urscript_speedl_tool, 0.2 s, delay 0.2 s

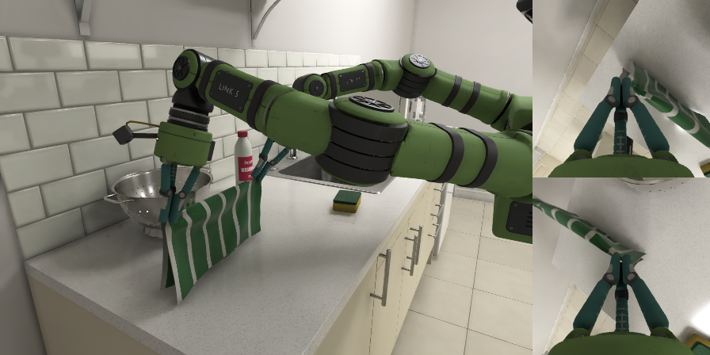R -24 228 758, -53 79 -31, -43 6 90, 5. L -163 225 524, -25 95 -20, -52 4 85, 4. Camera 383, -1 30 95, 100 2 0

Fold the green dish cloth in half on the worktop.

speedl(in_tool([-0.006, 0.129, -0.021, -0.06, 0.32, -0.61]), a=5) # right
rq_move(238) # right
speedl(in_tool([-0.080, 0.027, -0.049, -0.03, 0.13, -0.46]), a=5) # left
rq_move(255) # left
